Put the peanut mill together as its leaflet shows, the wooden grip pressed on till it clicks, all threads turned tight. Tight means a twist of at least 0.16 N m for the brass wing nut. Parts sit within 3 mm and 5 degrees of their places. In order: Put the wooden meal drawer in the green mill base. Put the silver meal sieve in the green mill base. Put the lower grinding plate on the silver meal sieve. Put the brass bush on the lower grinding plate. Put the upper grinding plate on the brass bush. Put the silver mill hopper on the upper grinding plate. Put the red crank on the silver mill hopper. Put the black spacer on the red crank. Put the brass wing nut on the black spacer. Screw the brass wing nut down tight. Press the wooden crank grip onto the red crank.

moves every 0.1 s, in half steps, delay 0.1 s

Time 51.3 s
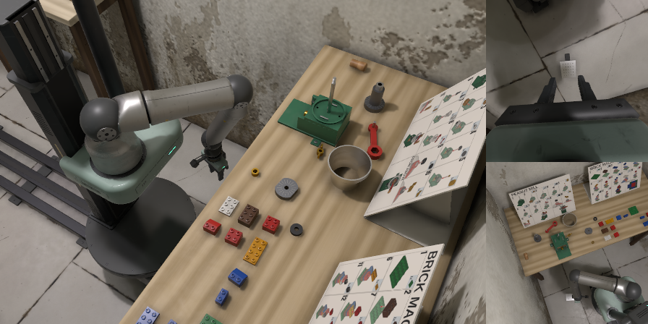C554 R463884512500600500434500575043e489742489

R500536500e501536498
R500538500e500538500
R500538500e500538500
R500538500e500538500
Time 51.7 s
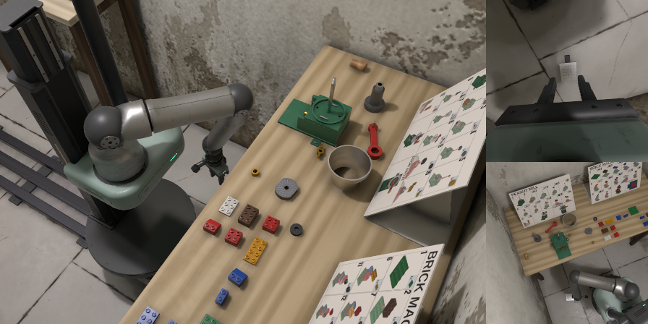C554 R463893512500600500434500575043e489750489

R500538500e500538500
R500538500e500538500
R500536500e500536500
R500534500e500534500
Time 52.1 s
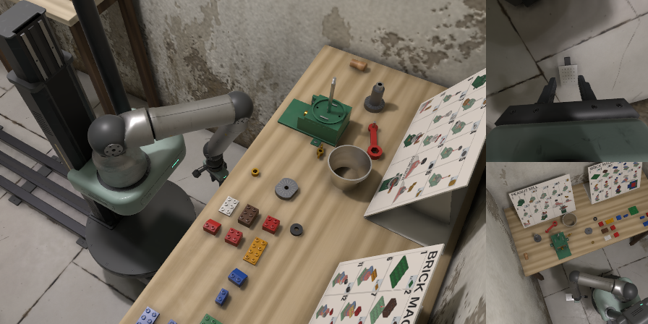C554 R463901512500600500434500575043e489759489

R500534500e500534500
R500536500e500536500
R500536500e500536500
R500534500e501534498
